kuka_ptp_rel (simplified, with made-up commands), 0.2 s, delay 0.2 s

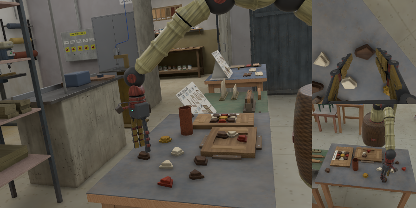R joints -16 52 23 57 0 48 140, 749 201 55, 0 0 -100, 83 -56 0, 63. Torso joints 312. Base. Camera 171 1156 469, 45 -86 -22, -89 -44 -11

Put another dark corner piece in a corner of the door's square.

PTP_REL {A1 -0.01, A2 0.64, A3 0.10, A4 -0.27, A5 -0.06, A6 -0.33, A7 0.04}
GRIP(41.1)
